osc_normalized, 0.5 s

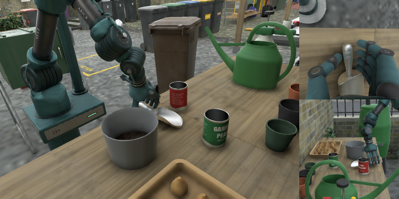R 406 257 852, -23 32 -92, -1 94 33, 32, tips 0 -26 144, 35 24 147, 12 24 147, -12 24 147, -35 24 147. Camera 966 -201 1278, -66 57 -48, 68 73 -7

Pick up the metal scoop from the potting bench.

[0.013, 0.003, -0.004, 0.000, 0.000, 0.000, 0.63, 0.000, 0.032, -0.001, 0.000, -0.037, -0.001, 0.000, -0.037, -0.001, 0.000, -0.037, -0.001, 0.000, -0.037, -0.001]
